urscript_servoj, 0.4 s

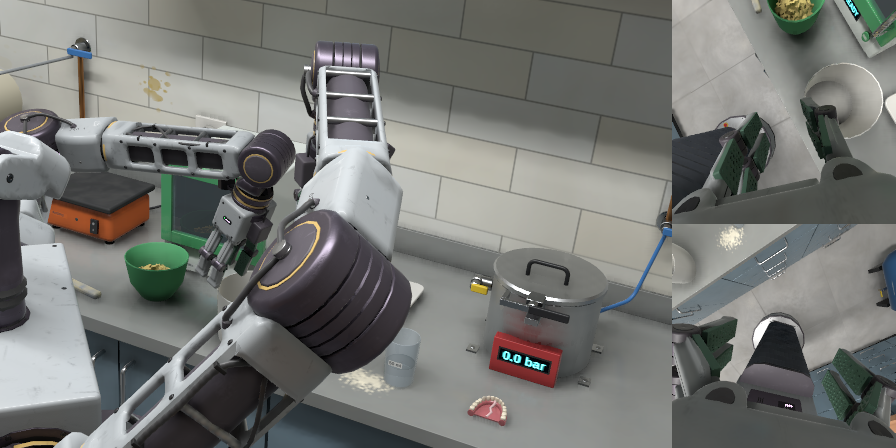R joints 139 13 -99 85 -43 97 -109, 426 64 402, 0 0 -100, 0 -100 0, 112. L joints 149 80 -137 122 97 -115 -21, 392 445 189, -20 29 -94, 84 54 -1, 53. Torso joints 327. Camera 20 -925 929, 35 84 -42, 93 -35 8
servoj([2.4239, 0.2264, -1.7274, 1.4853, -0.7516, 1.6972, -1.8972]) # right
rq_move(0) # right
servoj([2.6058, 1.3951, -2.3835, 2.1232, 1.6973, -2.0111, -0.3659]) # left
rq_move(134) # left
set_torso([0.327])

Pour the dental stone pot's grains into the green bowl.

halt
